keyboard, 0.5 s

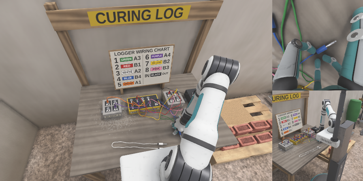R 328 968 408, -1 100 0, -100 -1 -5, 28, tips 0 -22 133, 113 -37 129, 13 18 133, -13 18 133, -111 -36 131. Base. Camera 976, 0 76 64, 100 0 0

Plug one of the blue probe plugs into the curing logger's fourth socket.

> d4 f8 s15 k1 j1 x4 thumb 0 1 0 index 0 0 1 middle 0 -1 0 ring 1 -1 0
